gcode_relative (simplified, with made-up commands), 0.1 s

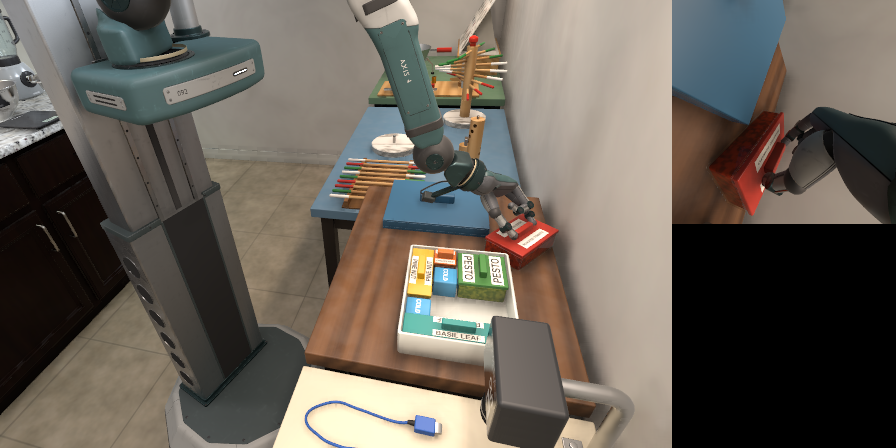R 668 293 57, 70 -23 -67, 31 95 0, 32, tips 15 14 124, 15 79 126, 6 44 74. Base. Camera 746 -420 538, -49 65 -58, 83 56 -7

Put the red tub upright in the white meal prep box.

G91 G1 X0.0 Y0.0 Z0.0 A0.0 B0.0 C0.0 S26.8
M100 (thumb) -0.3 2.8 0.0
M100 (index) -0.2 -2.2 -0.9
